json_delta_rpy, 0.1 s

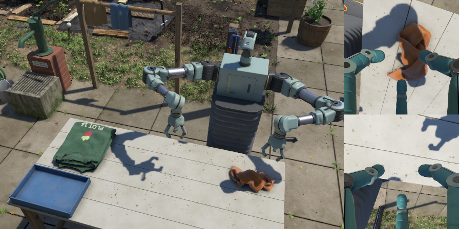R 453 -301 230, 0 0 -100, -34 -94 0, 60, tips 0 -38 146, 33 19 147, -32 19 146. L 431 239 198, 0 -1 -100, 71 71 0, 60, tips 0 38 147, 33 -19 146, -33 -19 147. Base. Camera 1653 -1 1523, -71 -19 -68, -27 96 1

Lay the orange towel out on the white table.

{"right": {"position": {"x": 0.0, "y": 0.3, "z": 0.1}}, "left": {"position": {"x": 0.1, "y": 0.3, "z": -0.1}}, "base": {"forward": -0.6, "left": 8.7, "turn_left": 0.0}}
